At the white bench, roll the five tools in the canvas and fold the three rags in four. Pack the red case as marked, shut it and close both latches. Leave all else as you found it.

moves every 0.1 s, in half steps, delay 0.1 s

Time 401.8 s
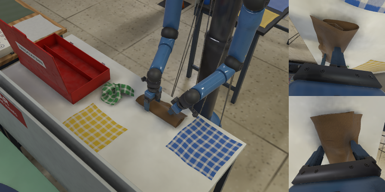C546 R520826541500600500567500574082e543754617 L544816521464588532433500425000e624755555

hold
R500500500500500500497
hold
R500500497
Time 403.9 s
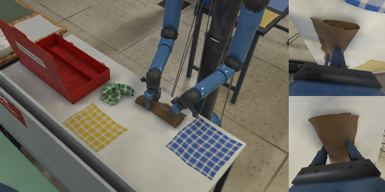C546 R519826540500600500567500574060e543754615 L544816521464588532433500425000e624755555

R498500499500500500490
R500502500500500500490
R500502500500500500490
R500502500500500500490
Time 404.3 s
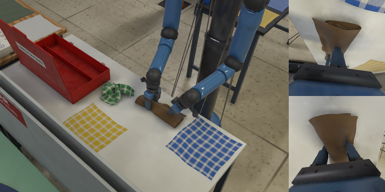C546 R519826540500600500567500574056e543754615 L544816521464588532433500425000e624755555

hold
R500504500
hold
hold
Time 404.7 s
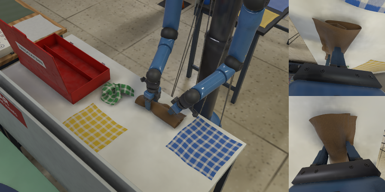C546 R519825540500600500567500574056e542754615 L544816521464588532433500425000e624755555

hold
R500506500500500500490
hold
hold
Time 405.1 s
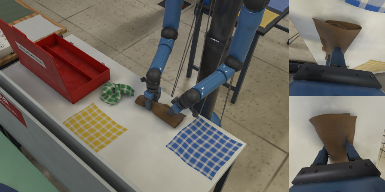C546 R519825540500600500567500574055e543754615 L544816521464588532433500425000e624755555

L501492498495500493526
L501484498488500486540
L500482497483502479540
L498484499480502477540
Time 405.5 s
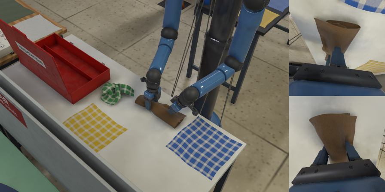C546 R519825540500600500567500574055e543754615 L544814521469591528433500425000e623755555

L497494500479500475540
L499504502479500475540
L497506500479500475540
L496508502480500477540
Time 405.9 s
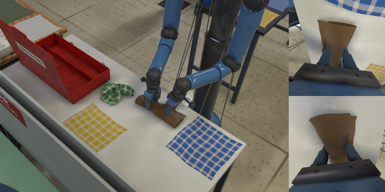C546 R519825540500600500567500574055e543754615 L544813521487598513433500426046e620755554

L496520502485500483533
L497530500490500490500
L499536502
L499540502
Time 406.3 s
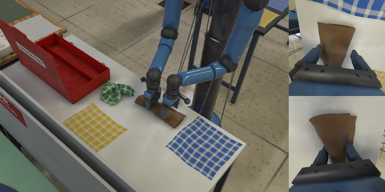C546 R519825540500600500567500574055e542754615 L543817521500600501433501426094e616754553

L498534499
L498526499
hold
R499506502 L500504500
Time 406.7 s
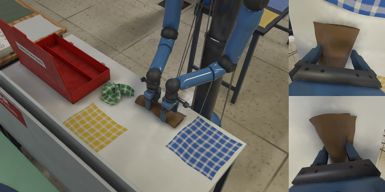C546 R519825540500600500567500574055e542754615 L543825521500600500433501426094e615754553

hold
hold
L498500499500500500495
L497500498500500500491
L495500496
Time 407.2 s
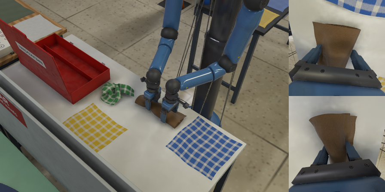C546 R519825540500600500567500574055e542754615 L543825521500600500433500426094e615754553

L495500496500500500486
hold
L497500498500500500493
L498500496
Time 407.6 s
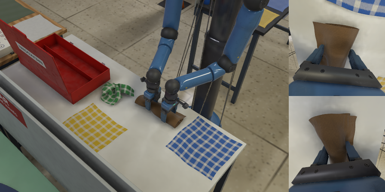C546 R519825540500600500567500574055e542754615 L542825521500600500433500426074e614754552

L498500496500500500496
L497500498
L497500498499500502490
L497502498499500502490
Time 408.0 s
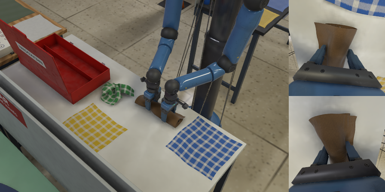C546 R519825540500600500567500574055e542754615 L542825520500600500433500426062e614754552

L498504499500500500490
hold
R500504500500500500496
hold
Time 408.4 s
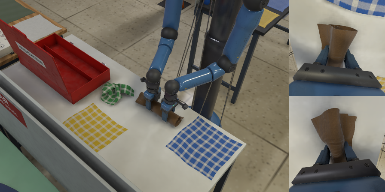C546 R519826540500600500567500574045e543754615 L541825519500600500433500426050e614754552

hold
hold
hold
hold
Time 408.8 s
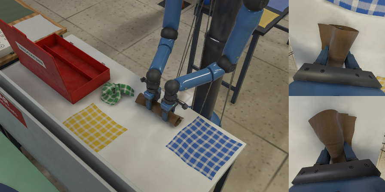C546 R519826540500600500567500574043e543754615 L541825520499600500433500426050e614754552

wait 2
R500500500500500500490 L500500500500500500490
R500500500500500500490 L500500500500500500490
R500500500500500500490 L500500500500500500490
hold
R500500500500500500490 L500500500500500500490
R500500500500500500490 L500500500500500500490
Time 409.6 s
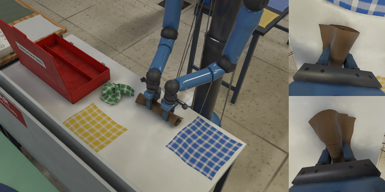C546 R519826540500600500567500574037e543754615 L541825519499600500433500426043e614754552

R500500500500500500490 L500500500500500500490
R500500500500500500490
R500500500500498500490 L500500500500500500490
L500500500500500500490
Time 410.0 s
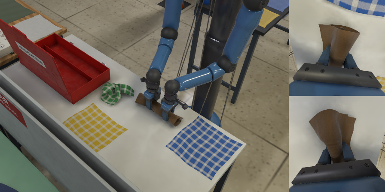C546 R519826540500600500567500574036e542754615 L541825519499600500433500426042e614754552

R502500501500500500500 L500500500500500500490
hold
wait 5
R500488497499498502500 L500486497499500502500
R496472492495498503500 L499472492495500503500
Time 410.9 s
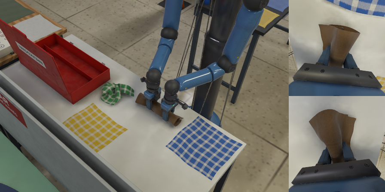C546 R519826540500600500567500574036e543754615 L541825520499600500433500426042e614754552

R493460479490500510500 L495460481490500510500
R495460471487500513490 L494458469486498512490
R494460459483498515490 L492460458483498515490
R492462453482498516490 L490462451482500516490
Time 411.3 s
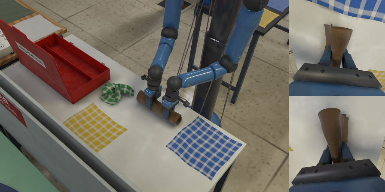C546 R518819536494600493567509574032e543754617 L541818515493600493434490426036e617754553

R490464451482500516500 L489462450481500518500
R490466451481500518490 L490466451481500518490
R490472448481500518490 L492474450480500515490
R489480450483498515477 L489482450483500515474
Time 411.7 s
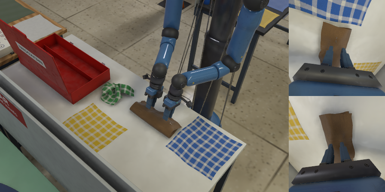C546 R516811525481596479564528571022e544754615 L538810504480596479436471429026e620755555

R494492469489498507500 L494492469490500510500
R497500490496500502500
hold
hold
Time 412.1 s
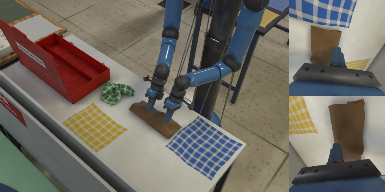C546 R514808518475592471561538569000e544753613 L537808498474592472438461431000e621755555

hold
R495498509499498492511 L506500499507502501511
R489500517500498484530 L511500499516502502530
R484502526500498477500 L515502497524502502500
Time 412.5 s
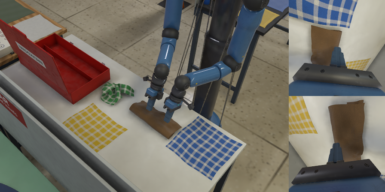C546 R514808519477593471562537569000e544753614 L537808498473593474438463431000e621755555

R483500530500496472540 L518502497529504502540
R481500533499496469540 L520500498530506504532
R481500533501496470540 L520500501530506504536
R481498533501494470540 L520500501530504504500
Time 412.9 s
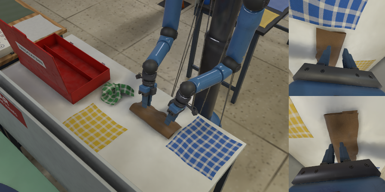C546 R510809525497595470567524571027e542754617 L541808497471595494437476427046e620755552

R482498532499496469540 L520498498530504504524
R483498530500496472528 L520498498529504502500
R485498529500496474523 L518500499526504503512
R486498524501498480500 L514500498522504502500
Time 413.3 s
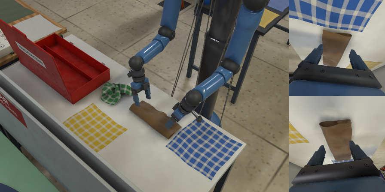C546 R506808532520593470568509573084e538754617 L546808497468593517435491425085e617754547

R491498518501498483500 L511498499516502500500
R495498509
L502500501503500500500
hold
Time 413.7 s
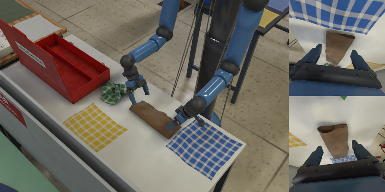C546 R504808536532590471567500574093e535753616 L548808497468590529433500425094e616753543

hold
R502498504 L501502511492500504494
R503498505499500504495 L500504526483498505484
R505498509498500506500 L500508538477498507500
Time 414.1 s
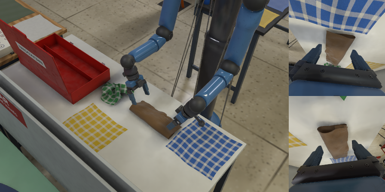C546 R504808537532590471567500574093e535753616 L548808498467590527433498425094e617753545

R507496511498500506491 L501508544473498509473
R507494511498500506500 L501508547473498509500
R507496511499500507488 L500508548471498510475
R507498511499500507500 L499508546471496510500
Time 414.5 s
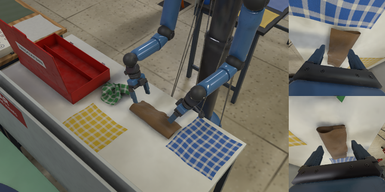C546 R505807539528591469567504574085e538754619 L548810507462592508435480427067e627755558

R507496508498500506496 L499508543473496512492
R505496509498500506500 L495510542473496509500
R505496509499500507497 L492514539473496509494
R505496509499500507500 L482522532473494509500
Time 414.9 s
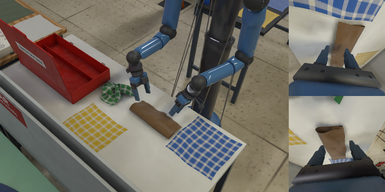C546 R507807541523592469567509574077e541755623 L548812517455588487439459432048e641754567

R507498511498500506497 L476528527474492507495
R505498509498500506500 L473530524474492507500
R505498507499500504500 L475526521477492507497
R503498505499500504500 L479520517481494505500
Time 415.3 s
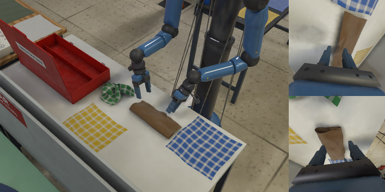C546 R508806543518593467566513574071e544755627 L543818523451581467446442439037e647753564

R503498505 L484514513486496504500
L492508507492498504500
L499502502
hold
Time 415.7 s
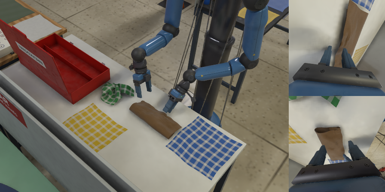C546 R509806544516593467566515574071e546755628 L539821526450575456450434445034e645753560

hold
L495500496
L489500494501500498497
L485500490
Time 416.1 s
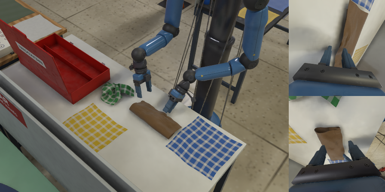C546 R509806544516593467566515574071e545755628 L539821526450574456450434445034e644753560

L483502489
L483502489500498500500
L483500489500498500497
L488498490
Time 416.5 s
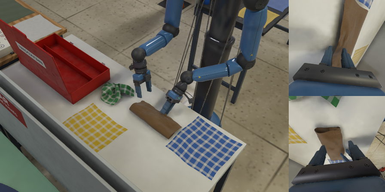C546 R509806544516593467566515574071e545755628 L535822524450575456450434444031e640754560

L492498491
hold
hold
hold
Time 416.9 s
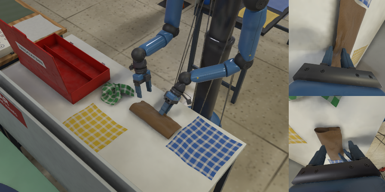C546 R509806544516593467566515574071e545755628 L533822522451575456450434444028e638754560

L502500501500500500495
L503500502500500500490
L502502504
L502502504500500500486
hold
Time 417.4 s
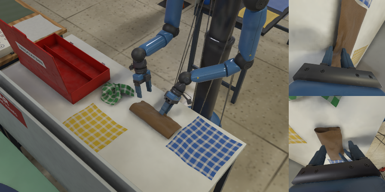C546 R509806544516593467566515574071e545755628 L534822522451575456450434444023e638754560

L503502502500500500492
hold
L503502502500502500497
L502500504
